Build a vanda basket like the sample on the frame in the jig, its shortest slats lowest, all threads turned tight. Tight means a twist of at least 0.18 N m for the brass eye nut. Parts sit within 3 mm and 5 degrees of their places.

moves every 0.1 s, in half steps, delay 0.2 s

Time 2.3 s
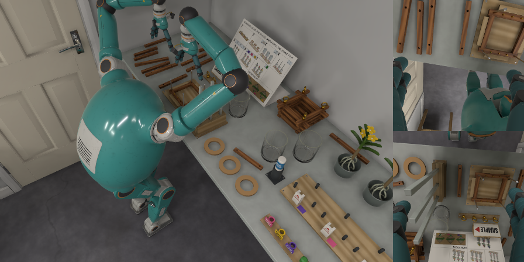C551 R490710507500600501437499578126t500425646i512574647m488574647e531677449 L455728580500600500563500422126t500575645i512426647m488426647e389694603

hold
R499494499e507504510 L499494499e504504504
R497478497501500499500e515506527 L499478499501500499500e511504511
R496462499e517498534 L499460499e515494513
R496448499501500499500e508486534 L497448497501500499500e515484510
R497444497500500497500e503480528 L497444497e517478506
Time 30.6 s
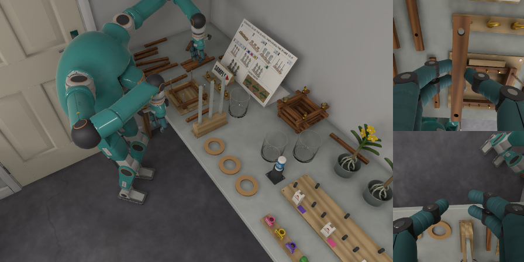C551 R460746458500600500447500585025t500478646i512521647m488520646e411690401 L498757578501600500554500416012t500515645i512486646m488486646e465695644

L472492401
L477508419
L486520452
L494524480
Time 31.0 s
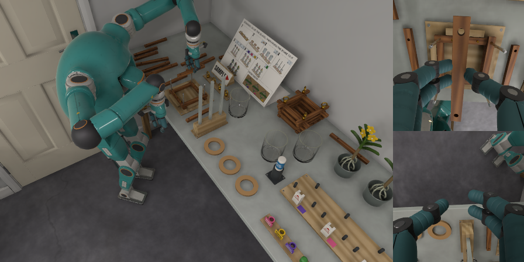C551 R460746457500600500447500585025t500478646i512521647m488520646e411690401 L492755557500600500553500415012t500515645i512486646m488486646e477696629

L499518496
hold
hold
hold
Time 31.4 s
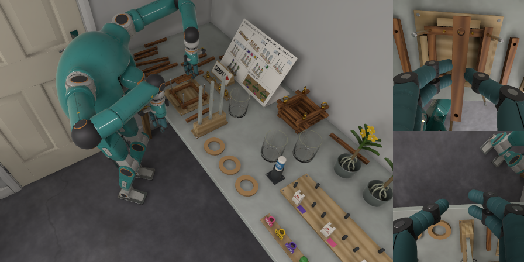C551 R460746457500600500447500585025t500478646i512521647m488520646e411690401 L492759554500600500553500415012t500515645i512486646m488486646e478697627

L503504489501502501500
L506510477
L509518466504500501500
L507528462504500501500t500475487i500521490m500521490
L504548473
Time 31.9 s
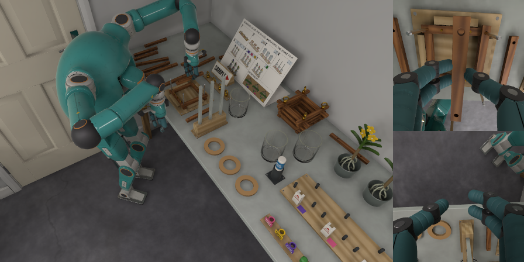C551 R460746457500600500447500585025t500478646i512521647m488520646e411690401 L492760551499600501553501415012t500515645i512486646m488486646e481699622

L503568492
L500576500500500500500
L499572501e504530496
L499554501
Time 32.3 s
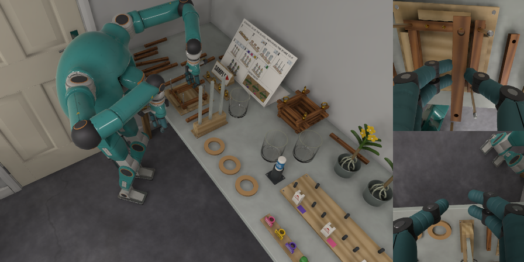C551 R460746457500600500447500585025t500478646i512521647m488520646e411690401 L493772546498600502553503415012t500515645i512486646m488486646e484706618

L500536500
L500520500
L500510500
L500506500
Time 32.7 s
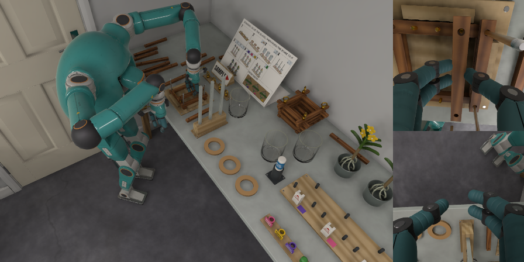C551 R460746457500600500447500585025t500478646i512521647m488520646e411690401 L493783546498600502553503415012t500515645i512486646m488486646e485710617

L500508500
L500512500
L500512500
L500512500
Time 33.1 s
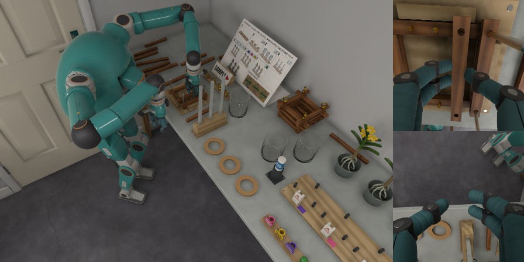C551 R460746457500600500447500585025t500478646i512521647m488520646e411690401 L493784546498600502553503415012t500515645i512486646m488486646e485711617

L500510500
L500508500
hold
Lt500476488
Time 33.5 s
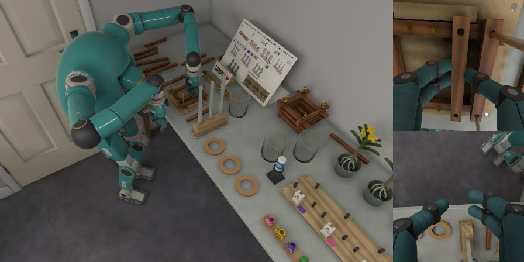C551 R460746457500600500447500585025t500478646i512521647m488520646e411690401 L493786546499600502553502415011t500514644i512486646m488486646e485712617

hold
Lt500482492i500517493m500517493
Lt500494498i500506498m500506498
Lt500501500i500499500m500499500
Lt500502500i500498500m500498500
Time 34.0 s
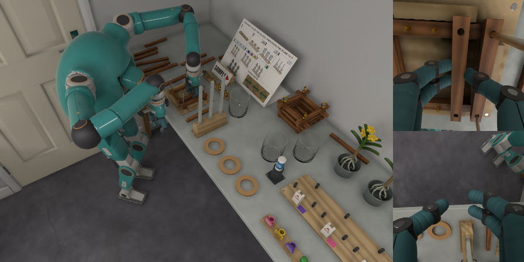C551 R460746457500600500447500585025t500478646i512521647m488520646e411690401 L493786546499600502553502415012t500515644i512485646m488485646e485712617

Lt500504500i500498499m500498499
L500506500i500499499m500499499
Lt500505501
Lt500506502
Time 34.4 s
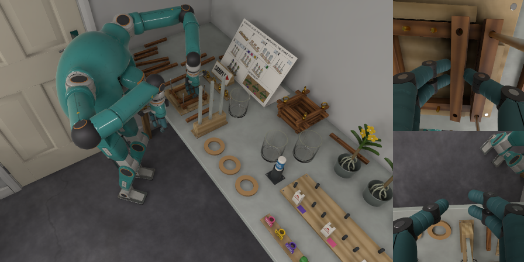C551 R460746457500600500447500585025t500478646i512521647m488520646e411690401 L493786546499600502553502415015t500514643i512482646m488482646e485712617

hold
L500502500t500507502
L499498501t500508502
Lt500508502
L500498500t500507502
L501488499499500499500t500506502
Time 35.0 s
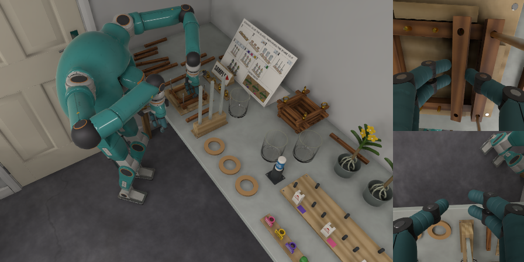C551 R460746457500600500447500585025t500478646i512521647m488520646e411690401 L493786547498600502553503415018t500517643i512482646m488482646e485712618

L501472499t500506502
L501444499497500497500t500504502
L500420500t500499500i500499500m500499500
L500406503497498500500t500497500
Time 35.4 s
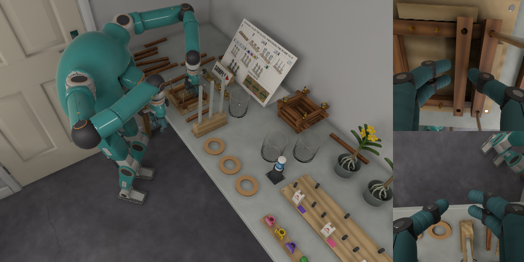C551 R460746457500600500447500585025t500478646i512521647m488520646e411690401 L493782547499600501553501415024t500523645i512482646m488482646e484708619

L500404508499494501500
L500422523501484501500i500499501m500499501
L501448538501472501500
L501474552500460500500e471476545
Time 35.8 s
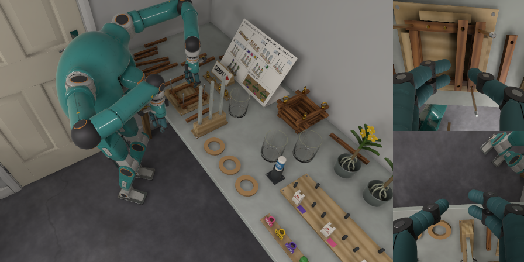C551 R460746457500600500447500585025t500478646i512521647m488520646e411690401 L493762548500600500555499417022t500521645i512481646m488481646e481699623

L502492565500450500500e464482555
L502504576500442500500e456490563
L502508588500434500500
L502510591501430501500
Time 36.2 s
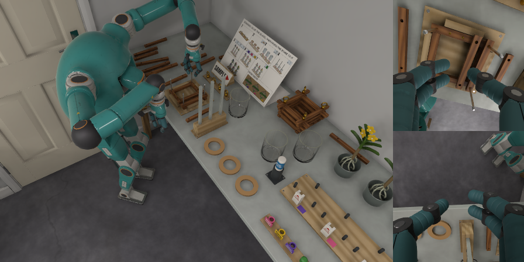C551 R460746457500600500447500585025t500478646i512521647m488520646e411690401 L493757560500600500579500439023t500520646i512481647m488481647e473695634

L502512593501430501500
L506510592500430500500
L509510589500430500500
L515510586503430500500
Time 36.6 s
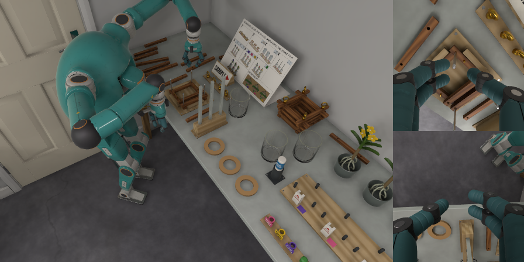C551 R460746457500600500447500585025t500478646i512521647m488520646e411690401 L494759580500600500599500487023t500520646i512481647m488481647e460694648

L521510586503430500500
L528510585500428500500
L532510581500430500500
L535512578501430499500
